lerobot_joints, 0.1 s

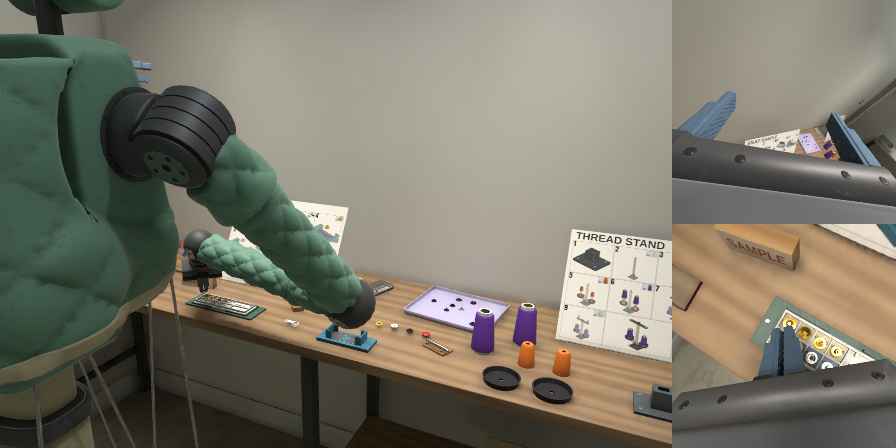R joints 39 19 -77 109 19 -73 -136, 605 178 57, 43 35 -83, 63 -78 0, 3. L joints 39 79 -19 112 -59 33 -11, 759 458 678, 71 -69 -12, -63 -71 33, 110. Torso joints 824. Base. Camera -614 -809 711, 87 39 -29, 41 -91 -1
{"right_j1.pos": 38.8, "right_j2.pos": 19.3, "right_j3.pos": -77.2, "right_j4.pos": 109.4, "right_j5.pos": 19.2, "right_j6.pos": -72.7, "right_j7.pos": -136.0, "right_grip.pos": 3, "left_j1.pos": 38.7, "left_j2.pos": 79.0, "left_j3.pos": -19.1, "left_j4.pos": 111.7, "left_j5.pos": -59.0, "left_j6.pos": 33.3, "left_j7.pos": -10.8, "left_grip.pos": 100, "t1.pos": 824.5, "forward.pos": 0.0, "left.pos": 0.0, "turn_left.pos": 0.0}

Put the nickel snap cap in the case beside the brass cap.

{"right_j1.pos": 38.4, "right_j2.pos": 18.4, "right_j3.pos": -78.1, "right_j4.pos": 107.8, "right_j5.pos": 18.5, "right_j6.pos": -71.5, "right_j7.pos": -136.0, "right_grip.pos": 0, "left_j1.pos": 38.8, "left_j2.pos": 79.0, "left_j3.pos": -19.2, "left_j4.pos": 111.7, "left_j5.pos": -59.1, "left_j6.pos": 33.3, "left_j7.pos": -10.6, "left_grip.pos": 100, "t1.pos": 824.5, "forward.pos": 0.0, "left.pos": 0.1, "turn_left.pos": 0.0}
